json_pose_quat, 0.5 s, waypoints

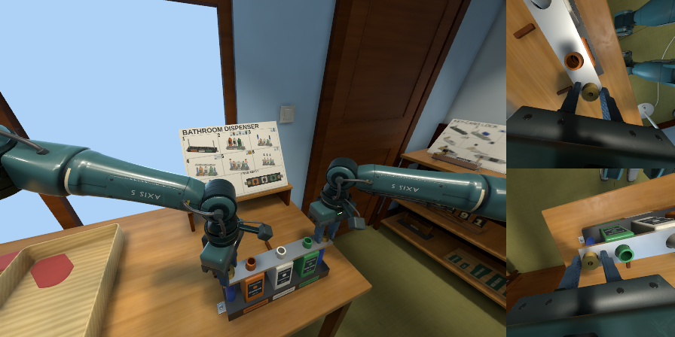R 442 -252 149, 1 0 -100, -26 97 0, 36. L 369 22 148, 0 -2 -100, -92 39 0, 36. Base. Camera 120 -10 545, 88 -9 -46, -11 -99 0
{"right": {"position": [0.442, -0.252, 0.149], "rotation": [0.003, -0.129, 0.992, -0.002], "gripper": 0.036}, "left": {"position": [0.369, 0.022, 0.148], "rotation": [0.006, 0.553, -0.833, 0.007], "gripper": 0.036}, "base": [0.000, 0.000, 0.000]}

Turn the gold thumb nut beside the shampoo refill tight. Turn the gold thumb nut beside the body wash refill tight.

{"right": {"gripper": 0.000}, "left": {"gripper": 0.000}}
